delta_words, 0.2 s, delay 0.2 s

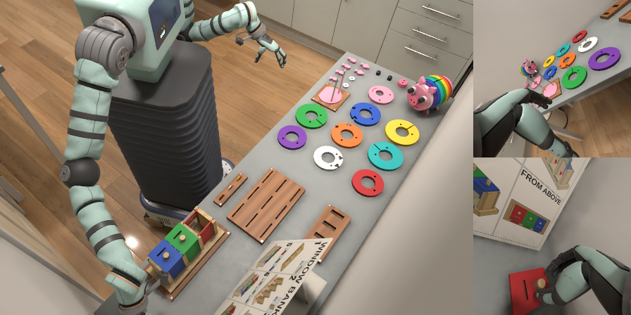R -238 974 136, 0 100 0, 19 0 -98, 32, tips 13 17 105, 17 61 106, 3 62 106. L 99 884 1043, 0 100 0, -96 0 28, 81, tips 13 10 103, 18 -89 104, 3 -90 105. Base. Camera 1023, -2 82 57, 100 3 0

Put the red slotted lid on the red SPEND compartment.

R left 4 down 21 tipaway 0 close 14t500506500i500491500m500492500 L right 0 B500500500
